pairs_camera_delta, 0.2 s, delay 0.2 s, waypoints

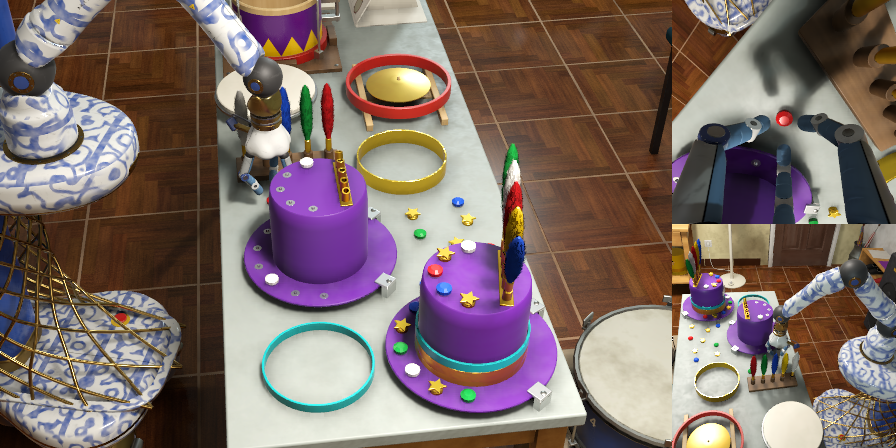R -130 -79 2000, 2 77 64, 91 -29 31, 37, tips 0 -26 146, 23 13 147, -23 13 147. Base. Camera 1260, -2 -77 -64

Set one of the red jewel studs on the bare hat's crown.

position x=+1 y=+19 z=+16 rotation rx=+0.3 ry=-0.3 rz=-0.7 grip=-1 thumb thumb_x=+0 thumb_y=+0 thumb_z=+0 index index_x=-1 index_y=-1 index_z=+0 middle middle_x=+1 middle_y=-1 middle_z=+0
